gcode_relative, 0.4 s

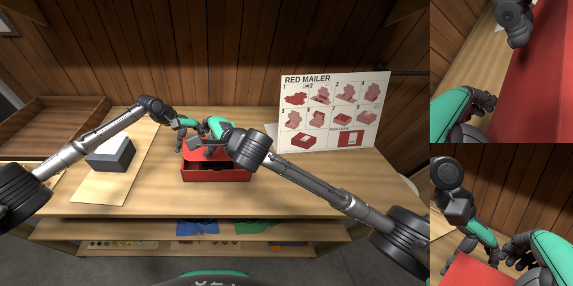R 449 27 1037, 28 38 -88, 94 8 34, 61, tips 15 9 124, 21 86 125, 4 85 125, -13 86 122, -27 88 109. L 545 90 929, -10 -2 -99, -65 76 5, 96, tips 15 12 123, 21 -105 124, 4 -106 125, -13 -107 121, -27 -101 104. Base. Head 0 45. Camera 97 0 1403, 69 0 -73, 0 -100 0

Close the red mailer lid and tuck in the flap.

T1 G91 G1 X17.8 Y0.4 Z-31.6 A-0.4 B4.9 C-0.1 S62.1
T1 M100 (thumb) -0.2 -0.9 0.0
